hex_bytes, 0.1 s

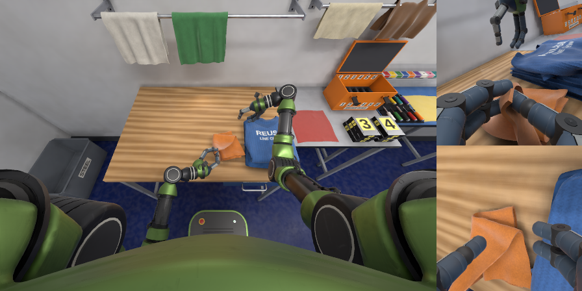R 148 627 534, -47 88 8, 88 45 17, 49, tips 0 -34 145, 12 33 146, -12 33 146. L -10 645 333, 59 9 80, 72 38 -58, 0, tips 0 4 141, 12 -5 144, -12 -7 144. Base. Head 0 60. Camera 1598, 0 87 50, 100 0 0

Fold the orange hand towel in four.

8008008008008008009B58008008008008008008008008007D17D17CB8188337A1FFF800800800800800800800800800800800800800800
